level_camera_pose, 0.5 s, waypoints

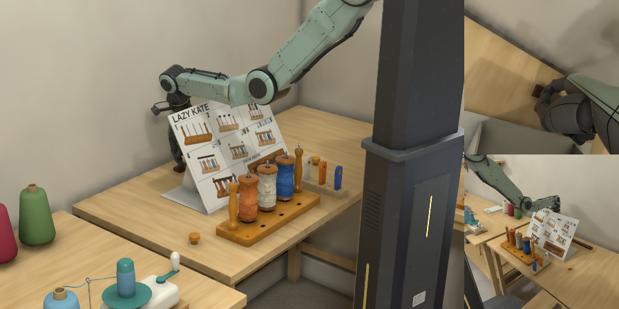R -117 945 2189, 49 81 -31, -38 52 76, 0, tips 41 93 114, 37 130 145, 7 48 77, -14 45 71. Base. Camera 1013, 0 39 92, 100 -1 0
R471736797549581469462552576000t500500500i500500500m500500500r500500500 B500500500

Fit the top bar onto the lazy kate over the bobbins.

R481736807549581469462552576000i500502499m500499500
